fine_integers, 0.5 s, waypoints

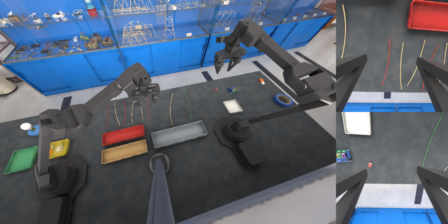R 330 -445 262, 0 -1 -100, -6 100 -1, 66. L 289 -2 174, -2 5 -100, -2 100 5, 66. Camera -93 -18 655, 52 -14 -84, -26 -96 0
32968,-44485,26219,1004,-31371,230,6600,28914,-175,17442,242,-31205,-779,6600

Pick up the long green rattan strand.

32297,-42909,24767,356,-31403,265,5328,28877,-97,17449,242,-31183,-845,6600
